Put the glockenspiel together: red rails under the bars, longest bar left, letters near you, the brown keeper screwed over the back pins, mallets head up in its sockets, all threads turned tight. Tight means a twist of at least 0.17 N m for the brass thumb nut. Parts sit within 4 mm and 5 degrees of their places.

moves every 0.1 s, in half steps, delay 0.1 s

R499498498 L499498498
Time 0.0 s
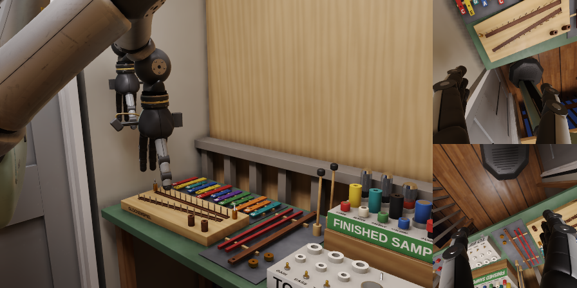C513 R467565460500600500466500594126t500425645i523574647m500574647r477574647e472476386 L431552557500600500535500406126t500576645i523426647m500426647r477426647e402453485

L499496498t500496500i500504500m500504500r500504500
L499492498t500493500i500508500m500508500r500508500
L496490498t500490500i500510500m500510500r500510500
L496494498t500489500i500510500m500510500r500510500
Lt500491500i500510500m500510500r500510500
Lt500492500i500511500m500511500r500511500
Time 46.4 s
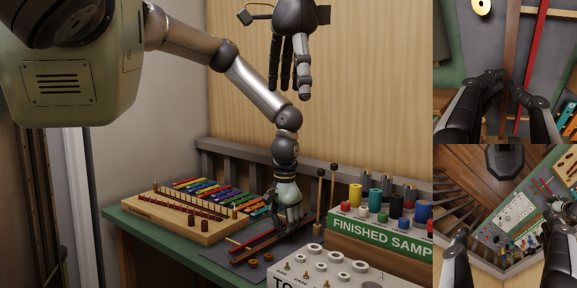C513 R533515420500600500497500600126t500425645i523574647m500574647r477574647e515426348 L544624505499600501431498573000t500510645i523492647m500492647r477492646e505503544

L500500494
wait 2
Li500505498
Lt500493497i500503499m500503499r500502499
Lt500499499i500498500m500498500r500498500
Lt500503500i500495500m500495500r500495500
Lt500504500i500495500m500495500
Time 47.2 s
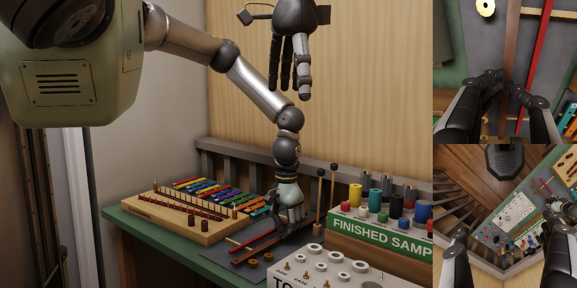C513 R533515420500600500497500600126t500425645i523574647m500574647r477574647e515426348 L544624504499600501431498573001t500510645i523492647m500492647r477492646e505503543

Lt500505500i500495500m500495500
L499498498i500498500m500498500
Lt500504501
L499496498t500503501
L499488498
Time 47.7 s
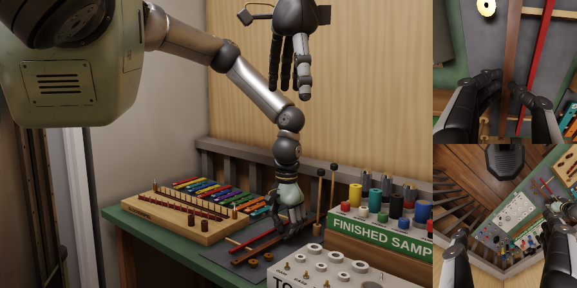C513 R533515420500600500497500600126t500425645i523574647m500574647r477574647e515426348 L544624504499600501431498573010t500515645i523487647m500487647r477488646e505504543

L495478497t500501500
L476470494t500499500
L456468488
L432474479e481488521
L416482474500502500500t500499500e478494521
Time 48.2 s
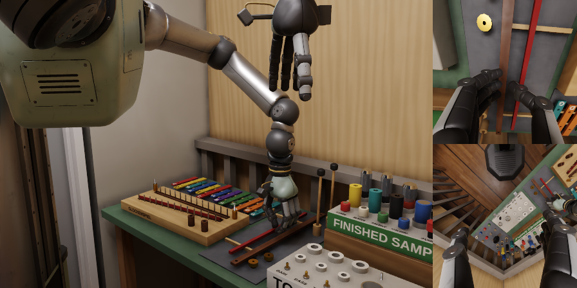C513 R533515420500600500497500600126t500425645i523574647m500574647r477574647e515426348 L538618502499600501431499573010t500515645i523487647m500487647r477488646e503501547

L417486476e479498518
L427488478e483500514
L453492485
L474494491
L486496493
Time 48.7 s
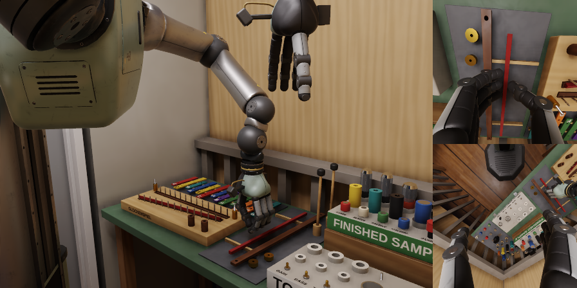C513 R533515420500600500497500600126t500425645i523574647m500574647r477574647e515426348 L521615497500600501432499573009t500514645i523487647m500487647r477488646e497500552

L493498495
hold
hold
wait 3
L505502506t500504500i500496500m500497500r500496500
L516508516m500496500
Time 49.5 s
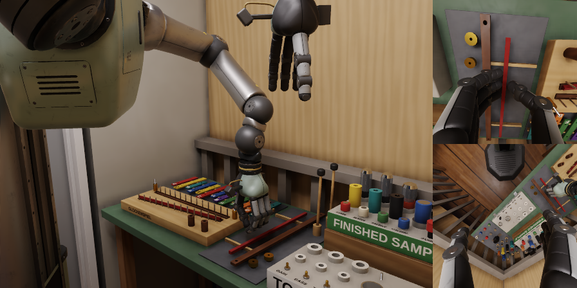C513 R533515420500600500497500600126t500425645i523574647m500574647r477574647e515426348 L520615497499600501432499573009t500514645i523487647m500487647r477487646e497500552

L530514527r500496500
L542522538
L536530533
L522536520
L508530509500502500500
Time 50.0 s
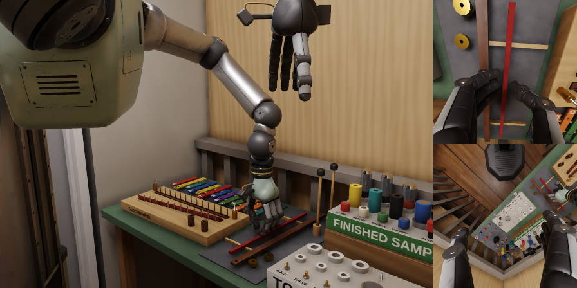C513 R533515420500600500497500600126t500425645i523574647m500574647r477574647e515426348 L528621505499600501432499573017t500518645i523483647m500483647r477483646e497501552

L501520502
L497508497
L497504497
hold
hold
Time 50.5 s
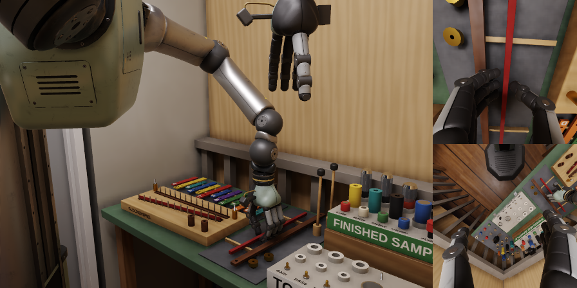C513 R533515420500600500497500600126t500425645i523574647m500574647r477574647e515426348 L529626506499600501433499574017t500518645i523483647m500483647r477483646e497504550

hold
Lt500496500i500503500m500503500r500503500
Lt500495500i500505500m500505500r500505500
Lt500495500i500505500m500505500
Lt500496500i500505500m500505500r500505500
Lt500494498i500503499m500503499r500502499
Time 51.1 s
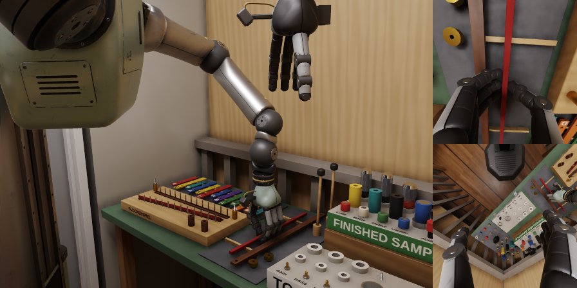C513 R533515420500600500497500600126t500425645i523574647m500574647r477574647e515426348 L529626506499600501433499574009t500514645i523487647m500488647r477487646e497504550

Lt500489495i500505498m500505498r500505498
Lt500485493i500507497m500507497r500506497
Lt500488494i500506497m500506497
Lt500488495m500507498r500507498
Li500507498
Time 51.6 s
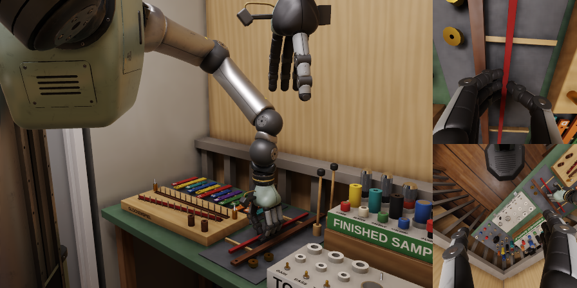C513 R533515420500600500497500600126t500425645i523574647m500574647r477574647e515426348 L529626506499600501433499574005t500512644i523489646m500489646r477489646e497504550

Lt500488495i500507498
L497492497
L497478497
L499456498t500489495i500506497r500506497e498474510
L497428500t500490496i500506498m500506497r500506498e493460516
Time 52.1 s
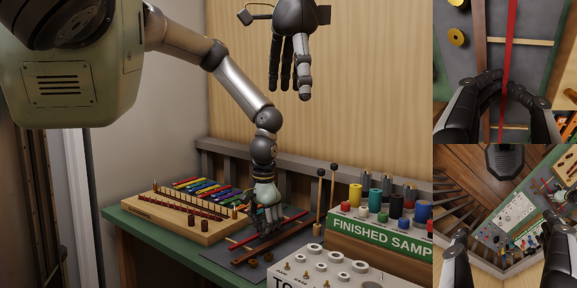C513 R533515420500600500497500600126t500425645i523574647m500574647r477574647e515426348 L529622505499600501433499574005t500512644i523489646m500489647r477489646e497503551

L486422509500506500500i500505498r500505498e479458525
L467438526500520500500e460466534
L450462540500530500500e449474535
L443482548500534500500t500490496
L440494550500536500500
